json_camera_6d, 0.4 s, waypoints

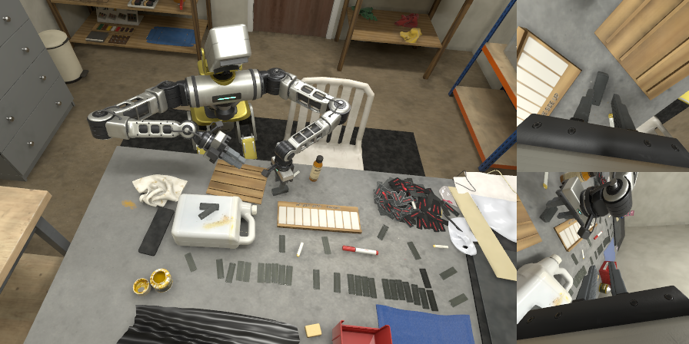R -63 -32 1098, 83 54 16, 47 -52 -71, 21. L 89 46 1318, -4 59 81, -38 -76 53, 33. Base. Camera 1848, 4 -59 -81
{"right": {"position": [-0.063, -0.032, 1.098], "rotation": [0.301, -0.661, 0.687, 0.474, -0.521, -0.710], "gripper": 0.021}, "left": {"position": [0.089, 0.046, 1.318], "rotation": [-0.924, 0.282, -0.257, -0.379, -0.757, 0.532], "gripper": 0.033}, "base": [0.000, 0.000, 0.000]}

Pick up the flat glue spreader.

{"right": {"position": [-0.063, -0.032, 1.098], "rotation": [0.301, -0.661, 0.687, 0.475, -0.521, -0.709], "gripper": 0.021}, "left": {"position": [0.162, -0.030, 1.347], "rotation": [-0.722, 0.542, -0.430, -0.691, -0.601, 0.402], "gripper": 0.030}, "base": [0.000, 0.000, 0.000]}
